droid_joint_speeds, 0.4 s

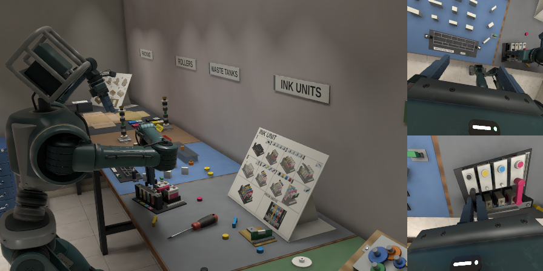R joints 80 2 -87 91 -101 93 74, 390 78 74, 1 0 -100, 24 -97 0, 9. L joints -1 85 47 121 109 -111 35, 316 387 319, 33 -16 -93, -2 -99 16, 110. Torso joints 368. Base. Camera -49 -1510 703, 38 89 -27, 92 -40 -4

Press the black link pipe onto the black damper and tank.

[0.00, -0.01, 0.00, -0.02, 0.01, 0.00, -0.01, 0.79, 0.00, 0.00, 0.00, 0.00, 0.00, 0.00, 0.00, 0.00, 0.001, 0.000, 0.000, 0.000]
